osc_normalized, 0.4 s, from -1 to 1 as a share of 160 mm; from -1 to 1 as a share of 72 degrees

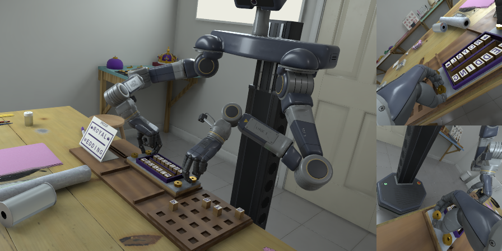R 405 -143 51, -4 4 -100, -65 76 6, 21, tips 14 28 125, 24 64 126, 6 65 125, -9 41 66, -22 39 60. L 402 102 52, 7 -1 -100, -100 1 -7, 22, tips 16 -28 125, 24 -65 125, 6 -65 125, -10 -40 66, -22 -39 60. Base. Camera 1062 742 530, -66 -69 -32, -74 66 10

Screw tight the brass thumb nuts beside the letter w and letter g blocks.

[-0.007, -0.001, 0.001, 0.001, -0.005, -0.574, 0.92, 0.010, 0.052, -0.016, -0.003, -0.028, -0.008, 0.000, -0.030, -0.009, -0.006, 0.000, -0.028, 0.005, 0.000, -0.018, -0.007, 0.006, -0.005, 0.003, 0.007, -0.579, 0.92, 0.002, -0.047, -0.012, 0.000, 0.029, -0.004, 0.001, 0.025, -0.009, 0.000, 0.000, -0.031, 0.007, -0.006, -0.027, 0.000, 0.000, 0.000]
